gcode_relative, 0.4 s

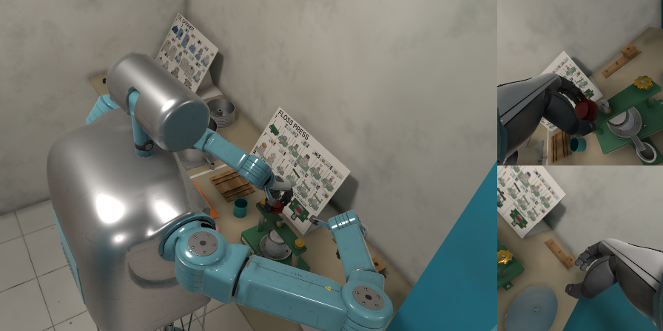R 509 -233 288, 0 -1 -100, 98 20 0, 43, tips 15 18 124, 24 76 126, 6 76 126. L 451 20 253, 1 0 -100, -99 -11 -1, 47, tips 15 -13 124, 24 -75 125, 6 -75 125. Base. Camera -200 -653 1264, 45 58 -68, 84 -53 10

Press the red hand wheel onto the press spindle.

T1 G91 G1 X0.0 Y0.0 Z0.0 A0.0 B0.0 C0.0 S43.6
T2 G91 G1 X5.5 Y-23.9 Z1.0 A0.0 B-0.1 C-5.0 S32.6
